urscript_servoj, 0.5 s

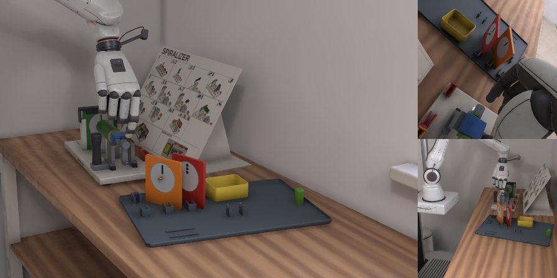R joints -24 16 103 -47 85 97, 554 142 968, -1 25 -97, 2 -97 -25, 50, tips 21 17 177, 21 116 178, 9 61 105, -14 57 94, -31 56 84. Torso joints 497. Base. Camera 9 -1522 1450, 42 86 -29, 90 -43 2
servoj([-0.4127, 0.2796, 1.7903, -0.8141, 1.4877, 1.6876])
rq_move(161)
set_thumb([0.021, 0.017, 0.177])
set_index([0.021, 0.116, 0.178])
set_middle([0.009, 0.061, 0.105])
set_ring([-0.014, 0.057, 0.094])
set_little([-0.031, 0.056, 0.084])
set_torso([0.497])
set_base([0.000, 0.000, 0.0000])

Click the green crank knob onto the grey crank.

servoj([-0.3746, 0.2790, 1.7647, -0.8568, 1.4801, 1.7011])
rq_move(175)
set_thumb([0.021, 0.022, 0.177])
set_index([0.021, 0.111, 0.178])
set_middle([0.009, 0.062, 0.105])
set_little([-0.030, 0.056, 0.084])
set_base([0.000, 0.000, 0.0001])
